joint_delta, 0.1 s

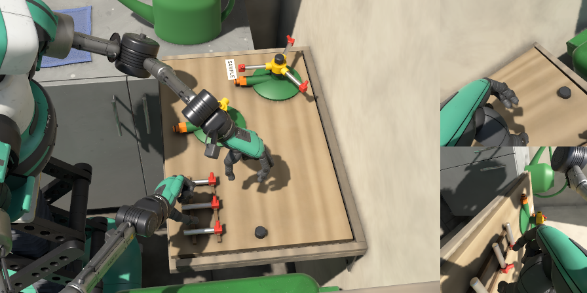R joints 105 75 -120 135 65 -20 -41, 418 -115 71, 66 10 -75, -13 99 2, 37, tips 15 11 124, 15 83 125, 7 44 74, -10 40 66, -22 39 59. L joints 65 12 -59 92 29 -89 63, 548 -59 101, -2 -14 -99, -100 0 3, 50, tips 15 -14 124, 24 -79 125, 6 -79 125, -10 -40 66, -21 -39 60. Torso joints 264. Base. Camera 436 -788 1191, 4 60 -80, 100 -6 1

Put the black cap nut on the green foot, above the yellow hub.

R502501492495524505470499t500500500i500500500m500500500r500500500l500500500 L563372439328478516517499t500500500i500500500m500500500r500500501l500499500 B500500500
